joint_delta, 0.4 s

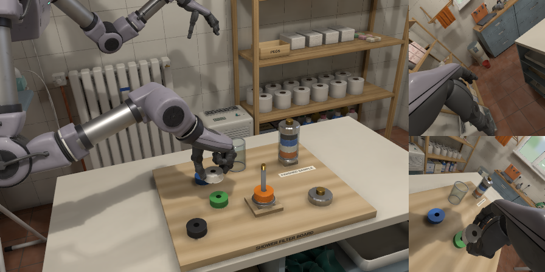R joints -15 18 122 21 -68 -6, 395 -305 126, 0 0 -100, 96 26 0, 41, tips 15 17 124, 23 74 126, 5 72 125, -11 40 59, -27 38 54. L joints 29 27 96 26 -87 3, 592 425 295, 0 0 -100, -100 0 0, 96, tips 15 12 123, 26 -105 124, 5 -106 125, -16 -106 122, -40 -102 103. Torso joints 793. Base. Camera 212 -986 593, 21 86 -47, 96 -28 -8

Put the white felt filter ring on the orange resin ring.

R656559430573422515485t502513498i499493499m500494498r500501498l500501498 B500500500
